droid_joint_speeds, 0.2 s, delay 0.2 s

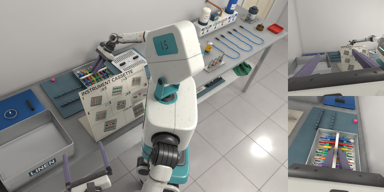R joints 99 83 -120 76 -42 52 -75, 503 -486 915, 45 46 -76, 71 -70 0, 19. L joints 8 34 44 123 -61 91 -18, 362 263 1197, 42 -90 -7, -88 -43 22, 128. Torso joints 387. Base. Camera 180 763 2093, -2 -68 -73, -99 -9 11

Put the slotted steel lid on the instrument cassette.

[0.00, 0.01, 0.00, 0.01, -0.01, 0.00, 0.00, 0.85, 0.00, 0.00, 0.00, 0.00, 0.00, 0.00, 0.00, 0.00, 0.000, 0.000, 0.000, 0.00]
